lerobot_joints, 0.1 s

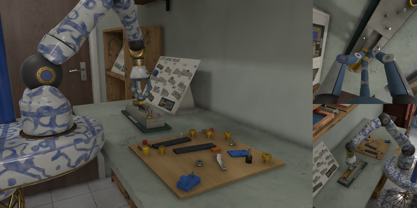R joints -8 37 37 98 -32 53 -121, 474 263 103, 7 -3 -100, -100 3 -7, 7, tips 0 -8 145, 12 6 146, -11 6 147. Torso joints 587. Base. Camera 39 -784 351, 42 87 -24, 90 -44 -1
{"j1.pos": -7.6, "j2.pos": 37.2, "j3.pos": 36.6, "j4.pos": 97.9, "j5.pos": -31.7, "j6.pos": 53.2, "j7.pos": -120.7, "grip.pos": 5, "thumb_x.pos": 0.0, "thumb_y.pos": -8.2, "thumb_z.pos": 145.0, "index_x.pos": 11.9, "index_y.pos": 6.4, "index_z.pos": 145.9, "middle_x.pos": -10.9, "middle_y.pos": 5.8, "middle_z.pos": 146.7, "t1.pos": 587.3, "forward.pos": 0.0, "left.pos": 0.0, "turn_left.pos": 0.0}

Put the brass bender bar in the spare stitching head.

{"j1.pos": -7.6, "j2.pos": 37.4, "j3.pos": 36.5, "j4.pos": 98.4, "j5.pos": -31.9, "j6.pos": 52.4, "j7.pos": -120.4, "grip.pos": 4, "thumb_x.pos": 0.0, "thumb_y.pos": 0.9, "thumb_z.pos": 140.0, "index_x.pos": -13.1, "index_y.pos": -0.8, "index_z.pos": 130.9, "middle_x.pos": 18.0, "middle_y.pos": -1.3, "middle_z.pos": 126.7, "t1.pos": 587.4, "forward.pos": 0.0, "left.pos": 0.0, "turn_left.pos": 0.0}
